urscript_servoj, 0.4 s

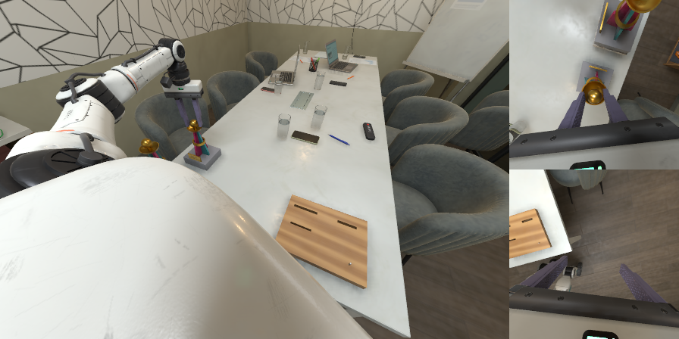R joints 113 58 -94 92 -77 105 -145, 465 -345 342, 0 0 -100, 0 -100 0, 128. L joints 47 82 -35 58 79 -97 -161, 354 706 205, 0 1 -100, -73 68 0, 44. Torso joints 377. Base. Head 48 47. Camera 123 60 596, 46 51 -73, 75 -67 0
servoj([1.9713, 1.0154, -1.6464, 1.6036, -1.3472, 1.8276, -2.5311]) # right
rq_move(0) # right
servoj([0.8238, 1.4378, -0.6107, 1.0044, 1.3742, -1.6975, -2.8085]) # left
rq_move(168) # left
set_torso([0.377])
set_base([0.000, 0.000, 0.0000])
set_head([0.8424, 0.8173])

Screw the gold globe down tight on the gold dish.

servoj([1.9721, 1.0150, -1.6460, 1.6030, -1.3468, 1.8285, -2.5312]) # right
servoj([0.8836, 1.4430, -0.6857, 1.0033, 1.3873, -1.6918, -2.0784]) # left
set_base([0.000, 0.000, 0.0005])
